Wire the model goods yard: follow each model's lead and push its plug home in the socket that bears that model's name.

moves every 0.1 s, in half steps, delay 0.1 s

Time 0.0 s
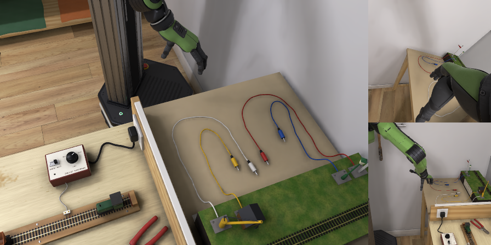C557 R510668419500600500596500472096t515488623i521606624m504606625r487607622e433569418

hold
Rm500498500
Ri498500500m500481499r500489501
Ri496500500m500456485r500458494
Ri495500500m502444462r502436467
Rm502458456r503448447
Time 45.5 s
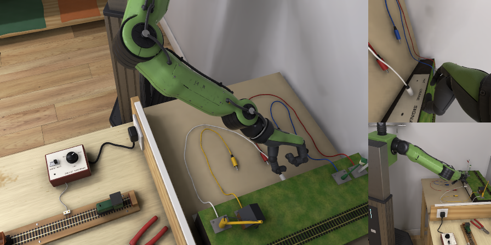C557 R582684343534569436592491538012t518528606i517567607m507543574r490541566e482616378

R493540587494498504500
R494554591494498502500
R497562581494498500500
R499556556
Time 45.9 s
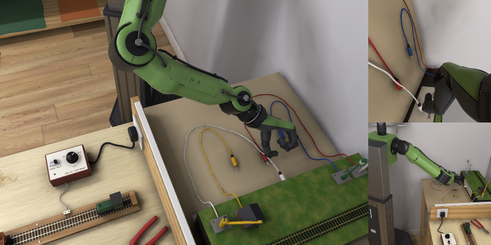C557 R581693359532567434592495539012t518528606i517567607m507543574r490541566e477633387

R501540530498500500500
R501522508
R500508502
hold
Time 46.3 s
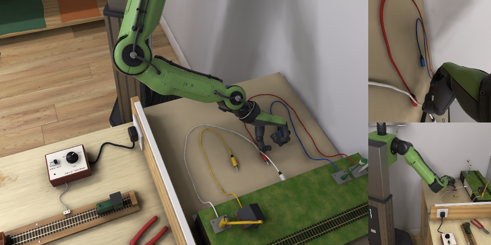C557 R581701365533566432592495539012t518528606i517567607m507543574r490541566e476641393

hold
hold
R498510498500500500500
R498518498500502500500
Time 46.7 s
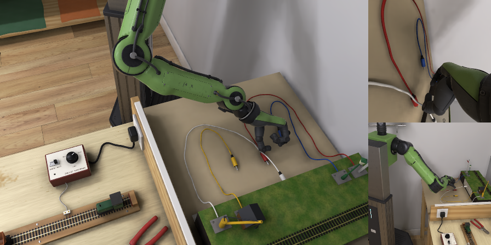C557 R581701365533566432592495540012t518528606i517567607m507543574r490541566e476641393

R494522497
R492518497
R483516493500500504500
R477512492
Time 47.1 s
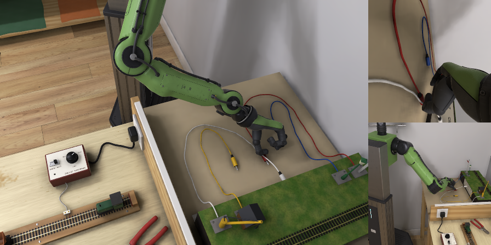C557 R579705364531567432592496539012t518528606i517567607m507543574r490541566e476643395

R477510492502500504500
R479514492502500504500
R485516493
R490518495t503498502
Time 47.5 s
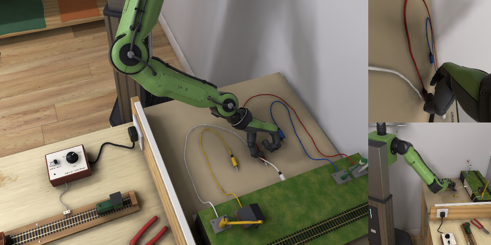C557 R575707362530568433592498539011t514529604i517567607m507543574r490541566e474641393

R494518497
Rt506497504
Rt508497504
Rt509496504
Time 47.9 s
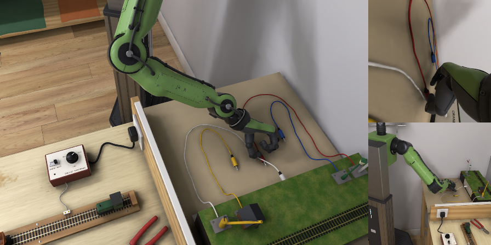C557 R574708362529568433592498539013t517527607i517567607m507543574r490541566e474641394

Rt502499500
Rt502499501
Rt501501500
Rt500505500i500495500
hold
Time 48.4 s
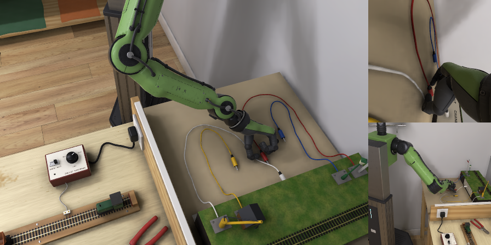C557 R574709362530568433592498539013t518527607i517567607m507543574r490541566e474642394

hold
Ri501495500
R502500500t501502500i501495500
Rt501502500
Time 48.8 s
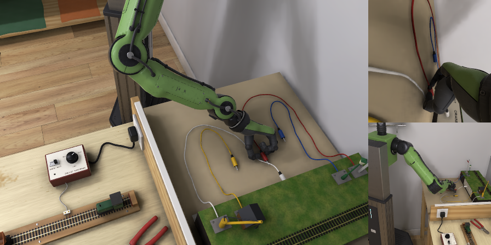C557 R574709362530568433592498539005t517531606i518560608m507543574r490541566e474642394

Rt500503500i500495500
Rt500504500i500498500
Rt501502499i500498499
Rt501506497i501494497m500500498r500500498
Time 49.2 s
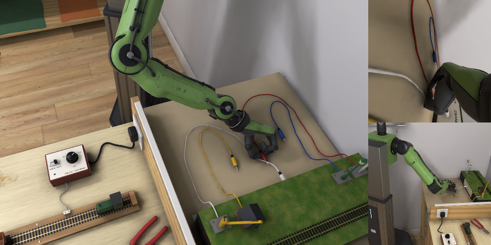C557 R574709362530568433592498539002t517533607i518557608m507543574r490541566e474642394

Rt502509495i502491495m500500497r500500497
Rt501507497i501493497m500500497
Rt501506497m500500497r500500497
Rt501507497m500500497r500500497
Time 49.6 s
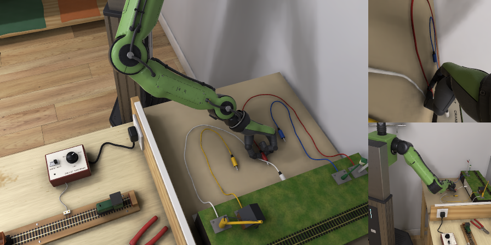C557 R574709362530568433592498539002t517534606i518557608m507543571r490541563e474642394

Rt501504498i501495498m500500497
Rt501506497i501494497m500500497r500500497
Rt501507497i501493496m500500497
R500492502t501508496i502491496m500500497r500501497
